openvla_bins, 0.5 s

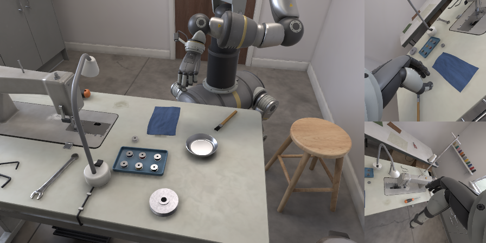R -201 -505 800, 0 77 63, -83 35 -43, 81, tips 13 -10 103, 18 89 104, 3 90 105, -11 90 102, -24 88 86. L 11 -119 897, 0 77 63, 34 -60 73, 17, tips 13 -26 103, 19 -54 104, 5 -56 104, -8 -34 55, -18 -33 49. Camera 1358, 0 -77 -63

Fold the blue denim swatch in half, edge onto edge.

128 128 128 128 128 128 255 128 128 128 128 128 128 128 128 128 128 128 128 128 128 128 78 161 173 129 94 101 73 127 132 129 128 125 129 128 128 129 128 128 128 128 128 128
